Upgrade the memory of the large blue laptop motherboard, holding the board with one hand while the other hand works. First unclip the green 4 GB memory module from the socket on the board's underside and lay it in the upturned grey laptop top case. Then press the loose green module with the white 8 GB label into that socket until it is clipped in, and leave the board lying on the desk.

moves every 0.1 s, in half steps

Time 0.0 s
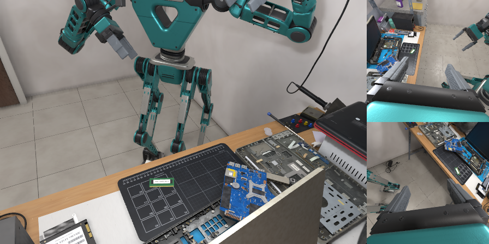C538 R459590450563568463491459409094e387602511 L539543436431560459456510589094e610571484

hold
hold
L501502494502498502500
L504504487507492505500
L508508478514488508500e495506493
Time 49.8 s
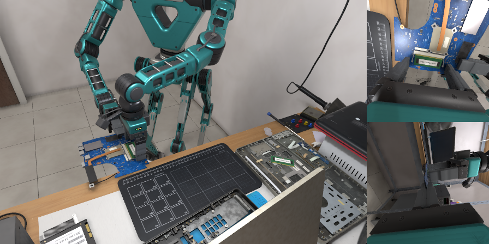C538 R455641408547503412503400498004e397615518 L467640393497600502452497588090e523576441

L498506498
hold
hold
L502500500500500500478
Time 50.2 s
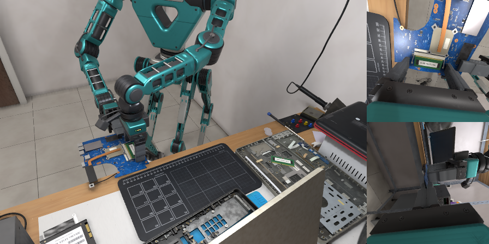C538 R455641408547503412503400498004e397615518 L467641393497600502452497588090e522576442

hold
hold
hold
hold
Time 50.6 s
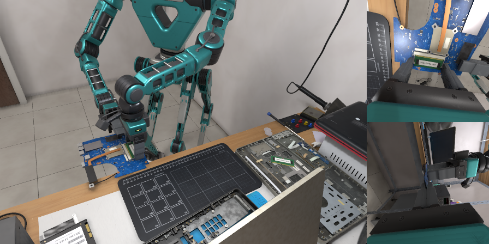C538 R455641408547503412503400498004e397615518 L467641393497600502452497588072e522576442

L500500500
hold
hold
L500500500500500500510
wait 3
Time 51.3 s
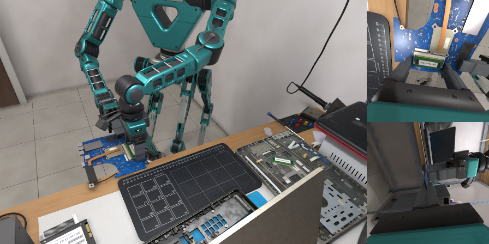C538 R455641408547503412503400498004e398615518 L467641393497600502452497588082e522576442

L500496500
L500492500
L500486500
L502478498
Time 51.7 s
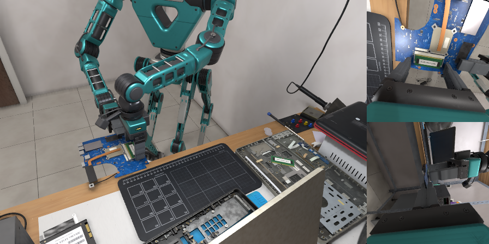C538 R455641408547503412503400498004e398615518 L467639393497600502452497588082e523576441

L507468495498500500500
L516460489496500501500
L525452481496500501497
R500496500 L532446476496500503500
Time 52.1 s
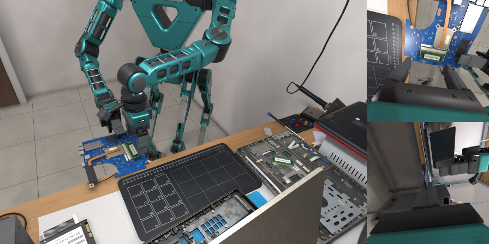C538 R455641408547503412503400498004e398615518 L471631390497600500452499588082e528572439

R500490500 L541442469494500503495
R500482498 L548440463492500503500
R503470493 L552438461490500504500
R507460485497500496500 L552440461490500504500
